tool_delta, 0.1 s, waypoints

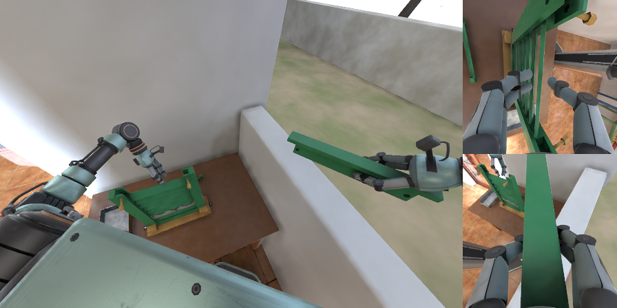R 339 341 225, -59 67 45, 60 0 80, 14, tips 0 -15 145, 12 17 146, -12 17 146. L -310 594 356, 35 88 -32, 34 -43 -83, 24, tips 0 21 146, 12 -20 146, -12 -20 147. Base. Head 17 50. Camera 980, 0 77 64, 100 0 0

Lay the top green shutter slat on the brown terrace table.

R500500500500501499486t500519491i500481492m500485494 L498503523500500501499t500500500i500500500m500500500 B500499500 E496501
